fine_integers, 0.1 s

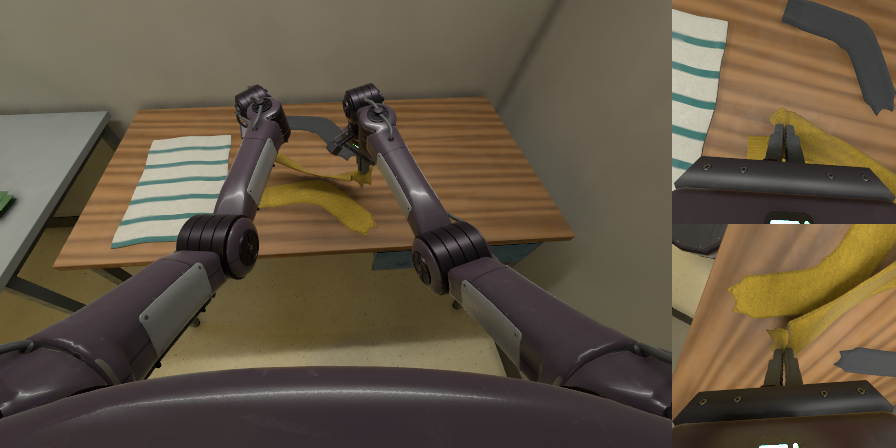R 676 -74 930, 9 -10 -99, 72 70 0, 3. L 752 190 929, 38 6 -92, 18 -98 1, 4. Base. Head 0 56. Camera 129 1 1476, 56 0 -83, 0 -100 0
67641,-7418,93018,11694,27789,-819,349,75167,19009,92938,-30405,-2749,-6043,373,0,0,0,16,9770

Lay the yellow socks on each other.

66628,-6974,90103,11679,27811,-830,496,74087,19493,89998,-30404,-2747,-6018,543,26,-17,-1,41,9780
